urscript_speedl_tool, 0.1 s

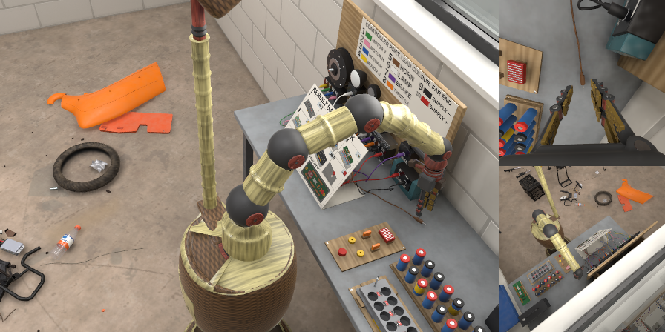R 650 1402 1142, 6 99 -9, 74 1 67, 40. Base. Camera 1483, 1 72 69, 100 -1 0

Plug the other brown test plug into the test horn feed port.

speedl(in_tool([0.000, 0.000, 0.000, 0.00, 0.00, 0.00]), a=5)
rq_move(178)
set_base([0.000, 0.000, 0.00])
